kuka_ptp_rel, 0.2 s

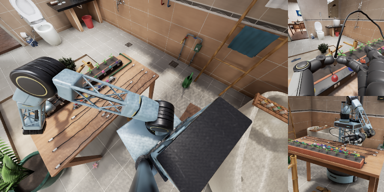R joints -41 58 21 88 -109 84 -126, 746 524 177, 93 -31 -19, -33 -94 -6, 5, tips 0 -17 158, 30 95 176, 0 11 161, -30 95 176. Torso joints 496. Base. Camera -7 164 830, 39 -30 -87, -61 -79 0

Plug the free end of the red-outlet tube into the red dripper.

PTP_REL {A1 -0.64, A2 2.99, A3 -1.02, A4 -2.15, A5 -0.09, A6 0.23, A7 -0.98}
GRIP(0.0)
